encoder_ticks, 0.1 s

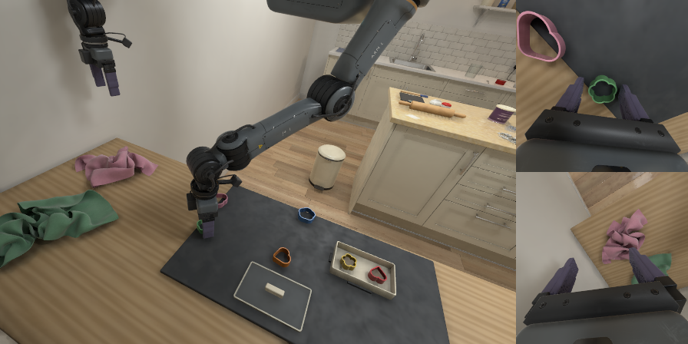R joints 73 64 -92 86 -73 -6 111, 465 -455 262, 0 0 -100, 0 100 0, 94. L joints 17 -8 -21 53 3 -72 -10, 476 60 27, 0 0 -100, 49 87 0, 64. Torso joints 703. Base. Camera 760 420 570, -65 -47 -60, -65 75 12
2882,2781,1007,3028,1218,1980,3311,94,2244,1955,1807,2653,2086,1226,1934,64,703,0,0,2048

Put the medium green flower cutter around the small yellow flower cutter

2882,2781,1007,3028,1218,1980,3311,94,2244,1955,1807,2653,2086,1226,1934,24,703,0,0,2048
